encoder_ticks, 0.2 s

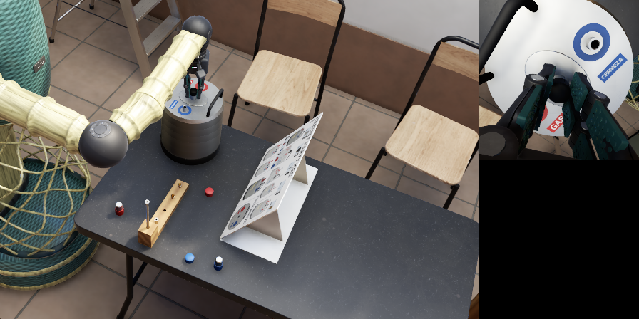R joints 92 14 93 102 93 93 160, 638 164 261, 0 0 -100, -95 -30 0, 21. Torso joints 640. Camera 1081 -1120 1535, -13 64 -76, 94 31 10
3095,2210,3103,3206,3102,3102,3873,21,640

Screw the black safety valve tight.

3095,2210,3103,3206,3101,3102,3867,32,640
